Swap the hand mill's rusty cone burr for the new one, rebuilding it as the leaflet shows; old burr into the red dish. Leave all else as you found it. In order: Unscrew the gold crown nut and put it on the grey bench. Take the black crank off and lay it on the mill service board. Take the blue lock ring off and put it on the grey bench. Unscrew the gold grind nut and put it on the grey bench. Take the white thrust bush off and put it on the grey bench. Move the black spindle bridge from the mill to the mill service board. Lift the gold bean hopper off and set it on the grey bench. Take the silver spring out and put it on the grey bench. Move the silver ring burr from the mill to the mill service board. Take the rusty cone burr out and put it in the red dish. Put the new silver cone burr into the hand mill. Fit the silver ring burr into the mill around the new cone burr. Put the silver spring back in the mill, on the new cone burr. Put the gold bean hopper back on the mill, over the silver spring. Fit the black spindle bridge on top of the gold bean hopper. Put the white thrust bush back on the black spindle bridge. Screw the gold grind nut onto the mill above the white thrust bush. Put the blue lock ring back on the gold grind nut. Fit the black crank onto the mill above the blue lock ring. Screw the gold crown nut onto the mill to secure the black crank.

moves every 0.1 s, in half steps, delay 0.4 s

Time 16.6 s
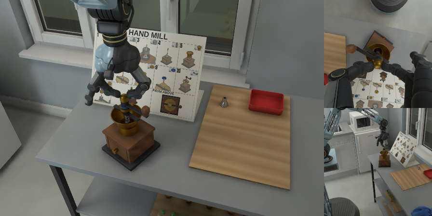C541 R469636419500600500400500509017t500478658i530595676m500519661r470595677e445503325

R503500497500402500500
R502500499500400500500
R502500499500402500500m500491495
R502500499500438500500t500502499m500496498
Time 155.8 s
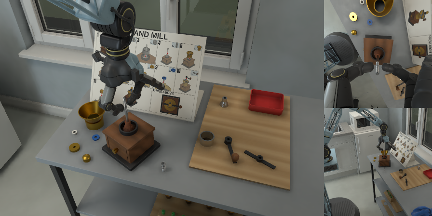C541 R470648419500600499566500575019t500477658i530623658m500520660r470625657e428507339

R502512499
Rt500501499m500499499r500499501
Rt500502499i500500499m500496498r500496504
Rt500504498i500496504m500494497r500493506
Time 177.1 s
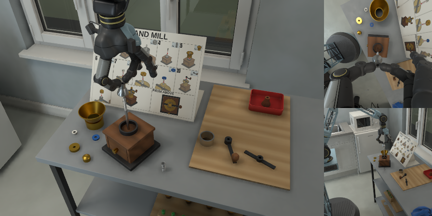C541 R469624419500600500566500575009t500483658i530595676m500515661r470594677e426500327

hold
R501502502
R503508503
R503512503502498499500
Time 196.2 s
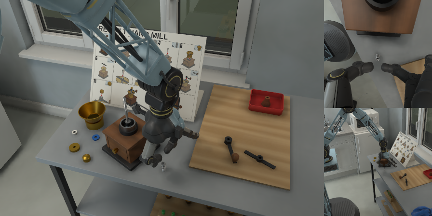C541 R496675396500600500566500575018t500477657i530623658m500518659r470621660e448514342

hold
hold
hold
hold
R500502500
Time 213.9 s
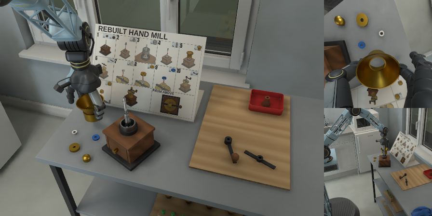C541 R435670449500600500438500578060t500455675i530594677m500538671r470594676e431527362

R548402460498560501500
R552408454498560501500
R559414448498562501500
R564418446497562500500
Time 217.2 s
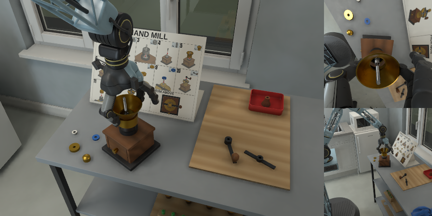C541 R470653420503600503566496575060t500455675i530594677m500538671r470594676e429507339

R500510500
R502510499
R502510499
hold
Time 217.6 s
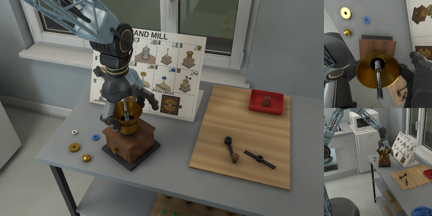C541 R469658419503600503566496575060t500455675i530594677m500538671r470594676e429509341

hold
hold
hold
R502502499
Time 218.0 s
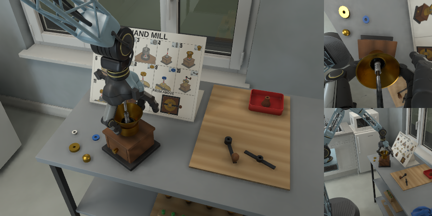C541 R470660420503600504566495575060t500455675i530594677m500538670r470594676e430510343

R503504500
R503506500
R502508499
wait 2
R502504499
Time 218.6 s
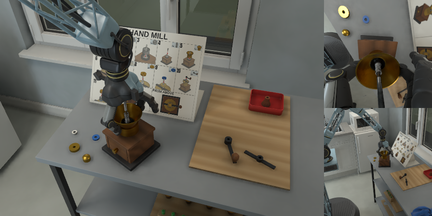C541 R469660420503600504566495575060t500455675i530594677m500538670r470594676e430510343

R502500499
R502496499
R502494499
R502494499
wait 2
Rt500504499m500495499
Rt500500499m500499500
Rt500499500m500500501
Rm500501502
R500498500t500499501m500501503
Rm500501503
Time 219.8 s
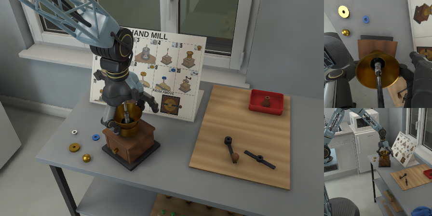C541 R469660419503600504566495575060t500455675i530594677m500538670r470594676e430510342

Rt500495500i500502499m500505507r500502499
Rt500489500i500516491m500513507r500515492
Rt500483500i500523487m500515504r500520489
Rt500483500i500523485m500514500r500517490
Rt500487500i500515489m500511499r500514490
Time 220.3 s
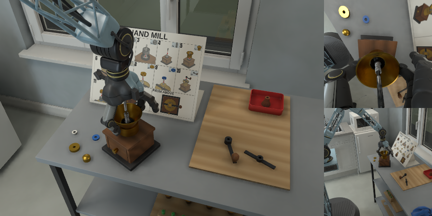C541 R470660419503600504566495575066t500452676i530594677m500541674r470594676e430510342

Rt500494500i500505495r500512491
Rt500499500i500503497
Rt500502500i500505496r500505496
Ri500507494
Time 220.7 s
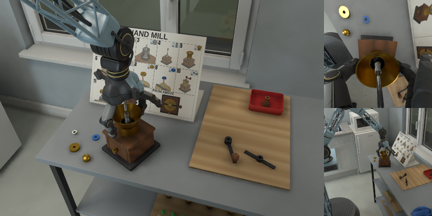C541 R470660419503600504566495575098t500436676i530617663m500558679r470613666e430510342

Ri500508493r500501499
hold
Ri500504496
hold
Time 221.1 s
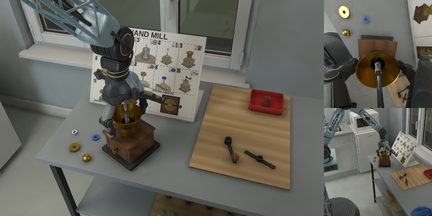C541 R470660419503600504566495575105t500434676i530618663m500563679r470624658e430510342

hold
R500490500i500504496
R500478500498500501500i500503497
R500460500
R502448499497500503500
R500430500i500503497
R500420500497500503500
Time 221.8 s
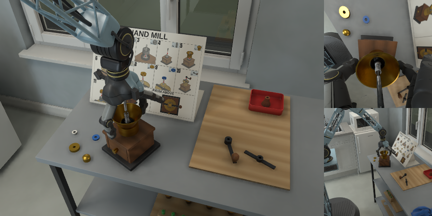C541 R469659419503600504566496575105t500434676i530621660m500563679r470624657e430510342

R500422500497500503500
R506438498t500502500i500505496m500499499
R533468496496500501500t500505500m500496499
R563494491t500509500m500493500
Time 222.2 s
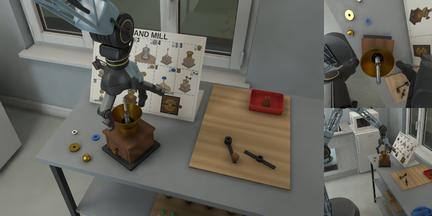C541 R470649419502600502566497575105t500434676i530620661m500563679r470624657e429506337

R591520487498500501500t500511500m500491500
R602532485t500509500m500489500
R607540481t500507500m500488497
R605540482t500505500m500488492
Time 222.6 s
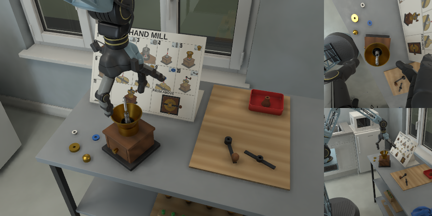C541 R471636419501600501566499575102t500436676i530621660m500561678r470624657e428503332

R605542482t500506499m500488487
R604542481t500508494m500490485
R604542481t500510489m500490490
R604542484t500511485m500490495
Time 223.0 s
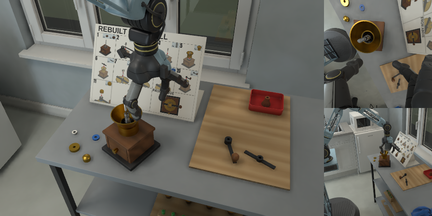C541 R491642416500600500566500575080t500446676i530623659m500549677r470624657e438507336

R604544484t500511487m500490499
R604544484t500509491m500494499
R602544482t500506496m500495500
R602544482t500505499m500495500
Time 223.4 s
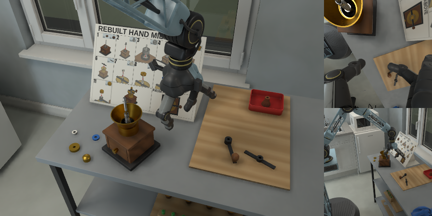C541 R512650412500600500566500575056t500455671i530623659m500534661r470624657e450514341

R602544482t500504501
R602544482t500505501
R602544482t500506501
R601544483
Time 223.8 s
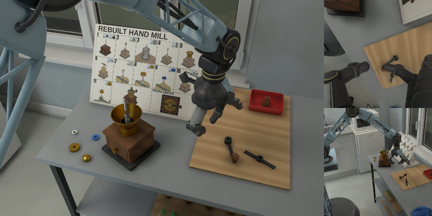C541 R532659409499600500566501575035t500467657i530623659m500525660r470624657e463523345

R592540485t500504500
R578534487t500500499i500501499m500497498r500499501
R555526491t500500499i500502498m500501500r500500499
R537520495m500499500r500500499
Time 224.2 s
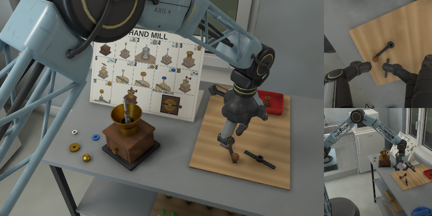C541 R553668405499600500566501575025t500472658i530623659m500521660r470624657e477534346

R519516497t500502501i500503497m500501501r500501499
R507514499t500502501
R500512500
hold
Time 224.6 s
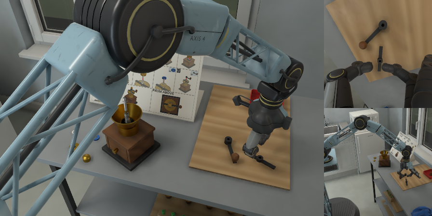C541 R569675402499600500566501575021t500475657i530622659m500520659r470624658e488545347

R500504500
Ri500504496
hold
hold
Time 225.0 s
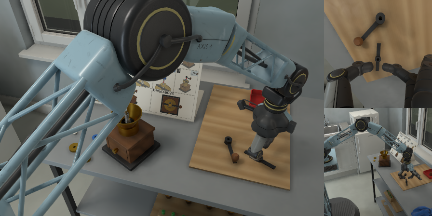C541 R571678402500600500566500575021t500477658i530622659m500520660r470625656e490548347

R500506500
R500514500
R500526500
R498532501
R498528501
R501520502t500502500i500502498m500498500
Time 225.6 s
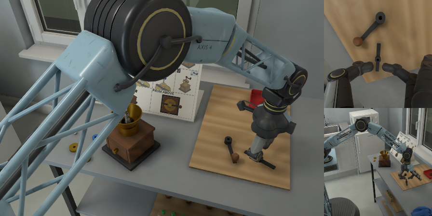C541 R571679402500600500566500575020t500477658i530622659m500520660r470625657e490548347

R502512499t500501500m500499500
R500510500t500502499i500501499m500496499r500498502
Rt500501500i500503497m500499500r500500501
hold
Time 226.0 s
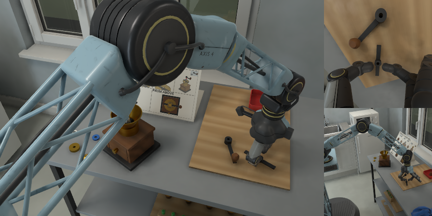C541 R571685402500600500566500575020t500477658i530622659m500520660r470625657e491551348

Rt500502499i500503497m500497499r500498502
Rt500501500i500504496m500499500r500499500
Rt500504500m500496500r500501499
Rt500504500m500496500
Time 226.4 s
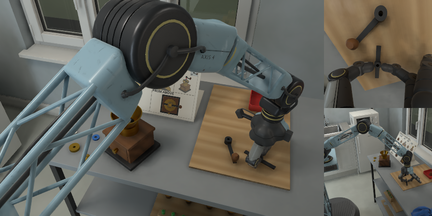C541 R571687402500600500566500575016t500478658i530621661m500518660r470624657e492552349

Rt500505500m500496500
Rt500501499m500498499
Rt500502498i500502498m500495497r500499500
Rt500504496i500498502m500492495r500495504
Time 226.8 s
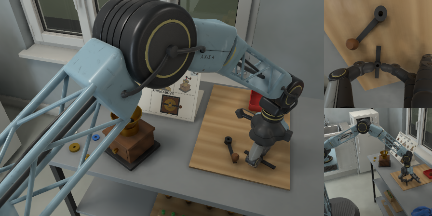C541 R571687402500600500566500575013t500480658i530620661m500516660r470621660e492552349

Ri500494505r500492507
Rt500506497i500493505m500492496r500493505
Ri500493505r500495504
Ri500495504r500495503
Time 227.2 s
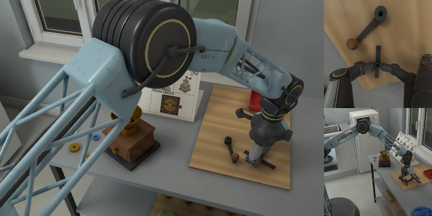C541 R571687402500600500566500575012t500480658i530619662m500516660r470620661e492552349

Ri500494504r500494504
hold
Ri500498501r500494503
hold
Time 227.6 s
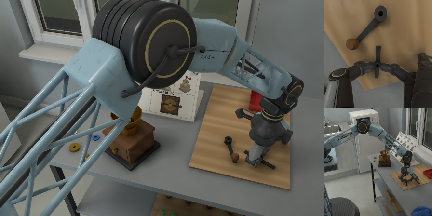C541 R571687402500600500566500575012t500480658i530611668m500516660r470611668e492552349

R499500498
R499498498r500494503
Rr500493503
R500496500
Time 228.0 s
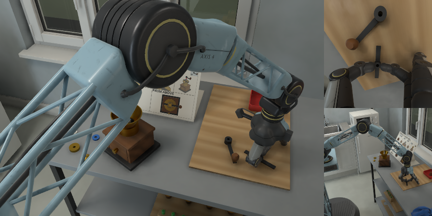C541 R572687403500600501566499575012t500480658i530605672m500516660r470605672e492552348

R500494500r500494503
R500492500
R500490500
R500486500
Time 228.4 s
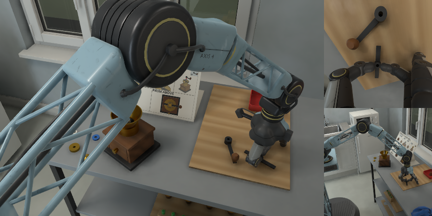C541 R571686402500600501566499575012t500480658i530604673m500516660r470600674e492552348

R493480501
R481470503e477476504
R464460507
R442450509
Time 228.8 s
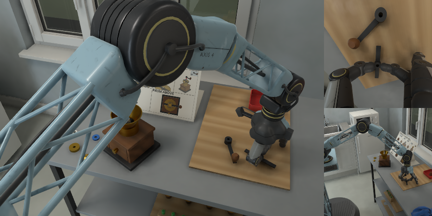C541 R571685402500600500566500575012t500480658i530603673m500516660r470595676e491551348

R425444510
R411438515
R405436517
R402438517
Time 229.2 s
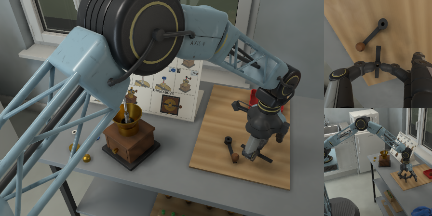C541 R567679403500600500566500575012t500480658i530603673m500516660r470595676e488547348

R401438515
R399440517
R399440517
R399442517
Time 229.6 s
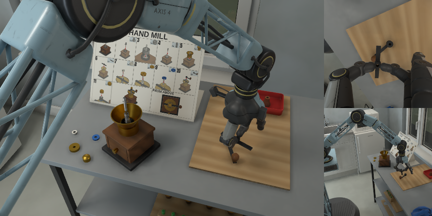C541 R549666406501600501566499575012t500480658i530603673m500516660r470595676e475533347

R399442517
R399444517
R399444517
R399446517
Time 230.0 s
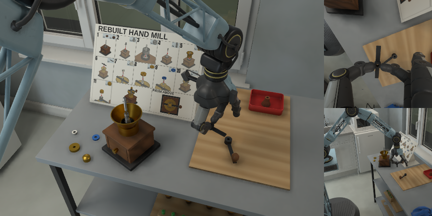C541 R529655409501600501566499575012t500480658i530603673m500516660r470595676e461521343

R398446518
R396448516
R396450516
R396452516
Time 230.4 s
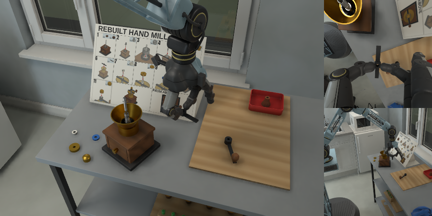C541 R509643413501600501566499575012t500480658i530603673m500516660r470595676e448512339

R400460518
R409470516
R428484511
R451498507
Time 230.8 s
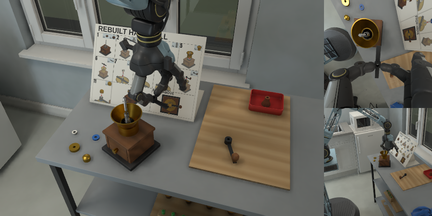C541 R488633416501600501566499575012t500480658i530603673m500516660r470595676e436505333

R473510505
R490516503
R498516501
R502510499
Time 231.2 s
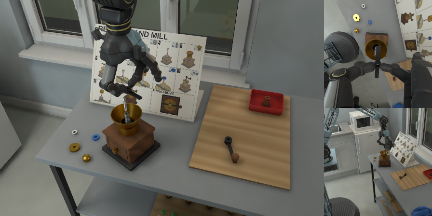C541 R472628419501600500566499575012t500480658i530603673m500516660r470595676e428501328

R500506500
R500502500
hold
hold
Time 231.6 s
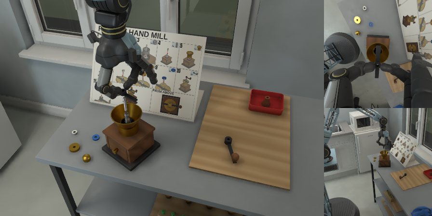C541 R469631420500600500566500575012t500480658i530603673m500516660r470595676e427502329

R500504500500498500500
R500508500
R500512500
R502512499
R500510500
